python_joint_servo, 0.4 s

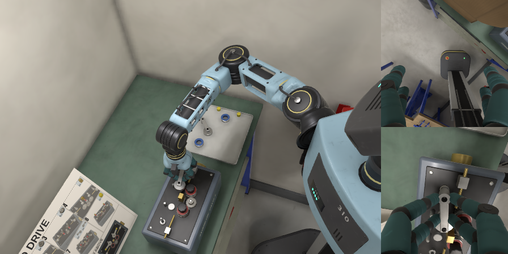R joints 58 72 -64 117 79 -90 -112, 414 -306 1007, 0 -1 -100, -90 43 0, 10, tips 18 -13 130, 19 13 131, -19 11 130, -19 -12 130. L joints 113 51 -86 117 -66 102 -20, 379 162 1217, 0 0 -100, 0 -100 0, 112, tips 19 66 131, 19 -66 131, -19 -66 131, -19 66 131. Torso joints 795. Base. Camera 419 208 1978, -7 -57 -82, -96 25 -10
right.servo_j([1.007, 1.260, -1.119, 2.039, 1.375, -1.567, -1.957])
right.gripper.move(0.010)
right.move_thumb(0.018, -0.013, 0.130)
right.move_index(0.019, 0.013, 0.131)
right.move_middle(-0.019, 0.011, 0.130)
right.move_ring(-0.019, -0.012, 0.130)
left.servo_j([1.973, 0.884, -1.495, 2.046, -1.161, 1.788, -0.352])
left.gripper.move(0.112)
left.move_thumb(0.019, 0.066, 0.131)
left.move_index(0.019, -0.066, 0.131)
left.move_middle(-0.019, -0.066, 0.131)
left.move_ring(-0.019, 0.066, 0.131)
torso.move(0.795)
base.move(0.000, 0.000, 0.000)

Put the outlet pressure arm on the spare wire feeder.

right.servo_j([0.986, 1.258, -1.131, 2.034, 1.355, -1.540, -1.958])
right.gripper.move(0.000)
right.move_thumb(0.019, 0.008, 0.119)
right.move_index(0.018, -0.023, 0.107)
right.move_middle(-0.020, -0.022, 0.108)
right.move_ring(-0.020, 0.022, 0.108)
left.servo_j([1.973, 0.884, -1.495, 2.047, -1.160, 1.788, -0.352])
